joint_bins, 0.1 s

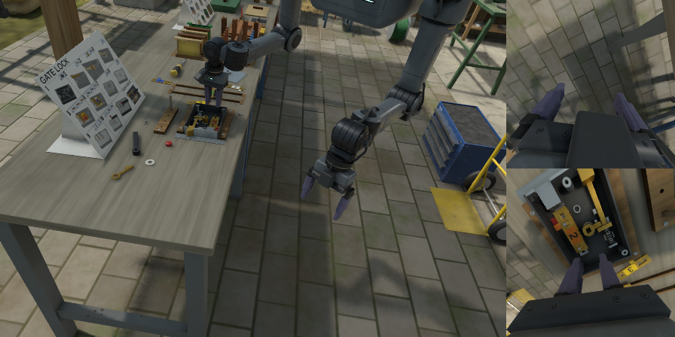R joints -21 7 3 114 67 -98 93, 261 -363 73, 0 -1 -100, 35 -94 1, 33. L joints -5 0 1 106 2 -91 -3, 441 252 107, 18 0 -98, 0 -100 0, 94. Torso joints 629. Base. Camera 1089 511 761, -61 -47 -64, -67 74 10

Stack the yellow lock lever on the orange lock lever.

127 123 139 128 127 128 141 89 128 128 128 128 128 128 128 255 128 128 128 128
